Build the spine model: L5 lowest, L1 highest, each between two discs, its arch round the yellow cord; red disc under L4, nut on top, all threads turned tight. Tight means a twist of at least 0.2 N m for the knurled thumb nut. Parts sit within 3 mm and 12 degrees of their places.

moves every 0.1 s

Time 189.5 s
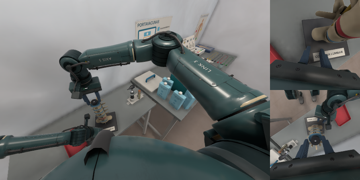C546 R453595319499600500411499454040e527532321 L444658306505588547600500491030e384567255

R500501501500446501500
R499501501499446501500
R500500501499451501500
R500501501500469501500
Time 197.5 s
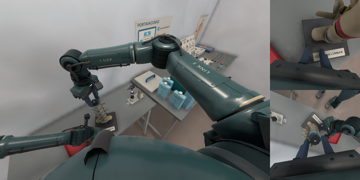C546 R453595319499600500471499404039e527534321 L444659306505588547600500491030e384567255

hold
R499501501500500500500
R500500501500500500483
hold
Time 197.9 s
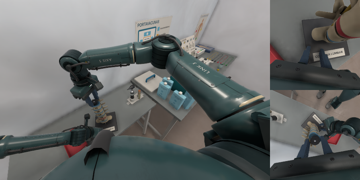C546 R453596319500600500471500404030e527534321 L444659306505588547600500491030e384567255

R501501500
hold
R500501500499503500500
R500501500500521500493e499494499
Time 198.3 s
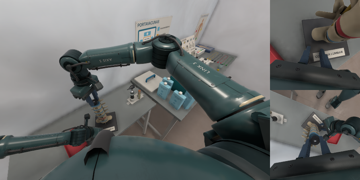C546 R453595319500600500466500406028e527534321 L444658306505588547600500491030e384567255

R500501500500541499500
R500501500500549499500
R501501500500551498500
R501501501499551498500
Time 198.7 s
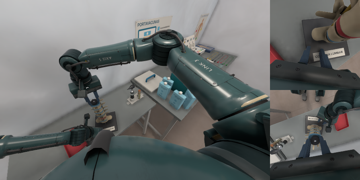C546 R453595319499600501417499445028e528531321 L444658306505588547600499491030e384567255

R501501501499551498500
R501501501500551498500
R502501501500551497500
R502501501499550497500
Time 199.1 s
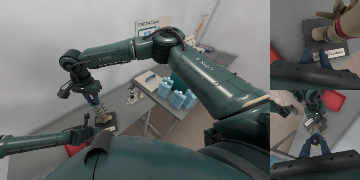C546 R452595319498600501404497527028e528529321 L444658306505588547600499491030e384567255

R502501501499550497500
R503501501499551496500
R503502500498551496500
R503502500498551496500
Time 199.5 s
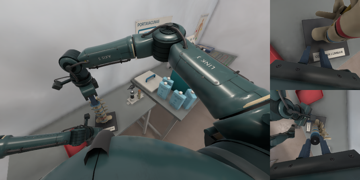C546 R452595319497600502441496581028e527527320 L444658306505588547600499491030e384567255

R504502500497551496500
R504502499497551496500
R504502499496551497500e496493497
R504502499496551497500
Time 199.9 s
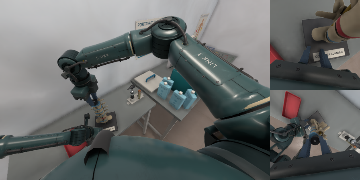C546 R452595319499600504523497597028e526524319 L444658306505588547600499491030e384567255

R504502498496550498500
R504502498496551498500
R504502497496551499500
R503502497496551499500
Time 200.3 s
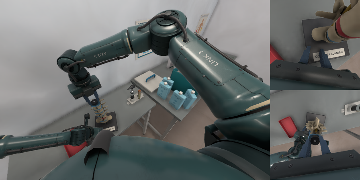C546 R453595320500600503579498562028e525520317 L444658306505588547600499491030e384567255

R503502496496550499500
R503502496497546500500
R503502496498540500500
R502503496498536500500
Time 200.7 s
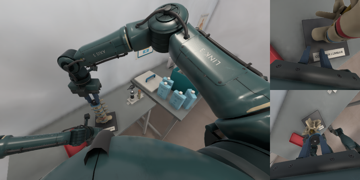C546 R453595320500600502600500491028e524518316 L444658306505588547600499491030e384567255

R502503496498532500500
R502503496498527500500
R502503496498523500500
R501503496498513500500
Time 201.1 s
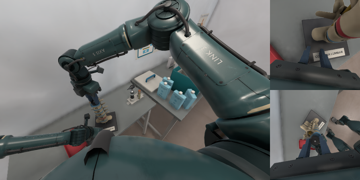C546 R453595320500600501590500457028e523516315 L444658306505588547600499491030e384567255

hold
R501503496499501500500
hold
hold
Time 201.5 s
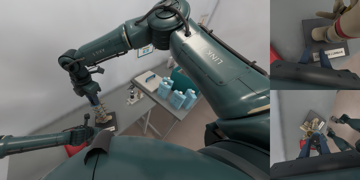C546 R453595320500600501588501453028e523515315 L444658306505588547600499491030e384567255

R501503496499499500511
hold
hold
R500500501499500500500
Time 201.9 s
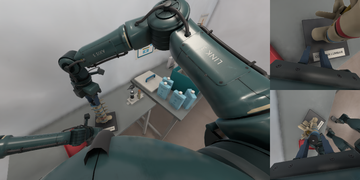C546 R453596319500600500588500453039e523516315 L444658306505588547600500491030e384567255

R499500502499497500500
R499500502500479501500
R500500501500460501500
R500500501499452501500
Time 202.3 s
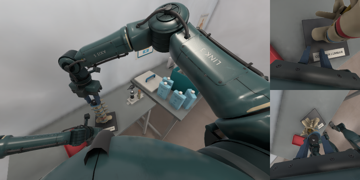C546 R453595319500600500598500483039e524518316 L444658306505588547600500491030e384567255

R500501502500451501500e502506503
R500501501500451501500
R499500501500450501500
R499500502499450501500
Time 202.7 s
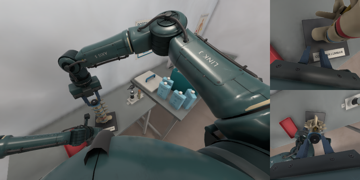C546 R453595319500600500584499554039e525521317 L444658306505588547600500491030e384567255

R500501501499454501500
R500501501500471501500
hold
hold
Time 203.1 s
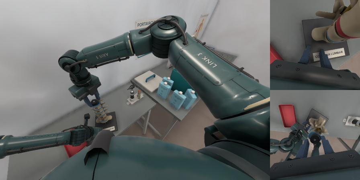C546 R453595319500600501552499585039e525523318 L444658306505588547600500491030e384567255

hold
R498501502499500500483
R497501503
R498501502500500500500
R499500502500503500500
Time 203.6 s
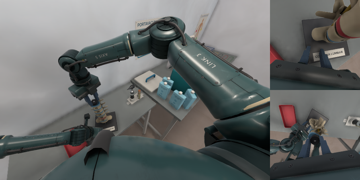C546 R453595319500600500552500585029e525524318 L444658306505588547600500491030e384567255

R499500501500516500500
R499500501500531499500
R499501501500538499493
R499501501501538499500
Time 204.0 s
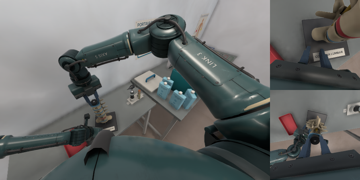C546 R452595319500600499580500560028e525522318 L443658306505588547600500491030e384567255

R499501501501536498500
R499501501501534498500
R499501501500530498500e495491495
R499501501500527498500
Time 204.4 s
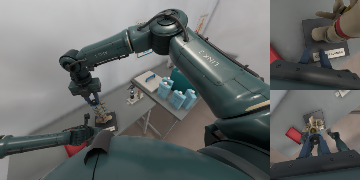C546 R452596319499600499599501515028e524519317 L443658306505588547600500491030e384567255

R499501501500524497500
R499501501500521497500
R499501501500513497500
hold
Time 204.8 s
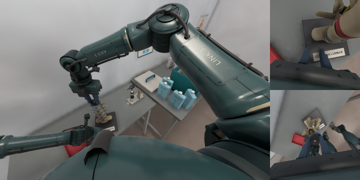C546 R452596319498600499599502488028e524518316 L443658306505588547600500491030e384567255

hold
R499501501500501498522
hold
hold
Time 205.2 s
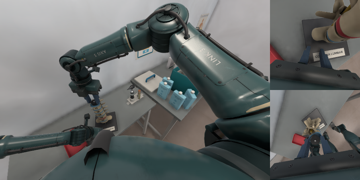C546 R452596319499600500599501487039e523518316 L444658306505588547600500491030e384567255

hold
hold
hold
R500498501 L499505501
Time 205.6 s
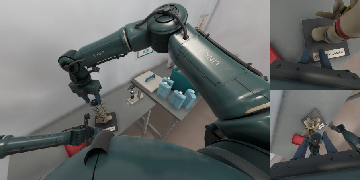C546 R452596319500600500599500487050e523518316 L444658306505588547600500491030e384567255

R500489501 L499496500
R503479501 L500485497
R517475499 L501470491
R532478497 L501462484
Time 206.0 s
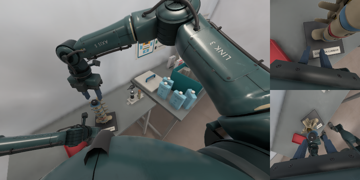C546 R457587319500600499599500487050e527513315 L444649303504588547600500491030e382564253

R543487498 L501462479
R547494498 L502467477e488483486
R548497497501500499500 L502474481e491487489
R546497497 L501482486e495492492
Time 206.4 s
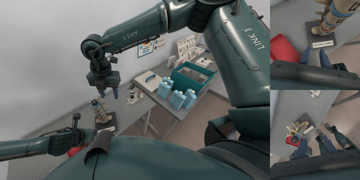C546 R478584317500600500599500486050e546506318 L444636294504588547600500491030e377557247

R537498498 L500491493e497496495
R526499499 Le499498499
R514500499
hold
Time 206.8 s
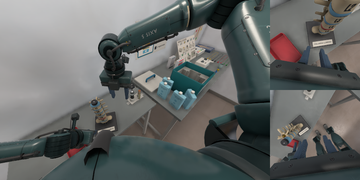C546 R487583316500600500599500486050e557504317 L444635293504588547600500491030e376556246

R500500500 L500500500
hold
hold
hold
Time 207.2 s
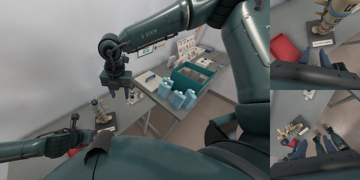C546 R487583316500600500599500486050e557504317 L444634293504588547600500491030e376556246

hold
hold
hold
hold
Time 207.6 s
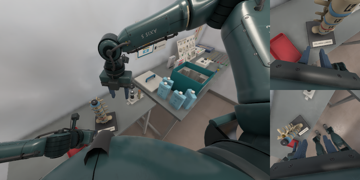C546 R487583316500600500599500486050e557504317 L444634293504588547600500491030e376556246

done
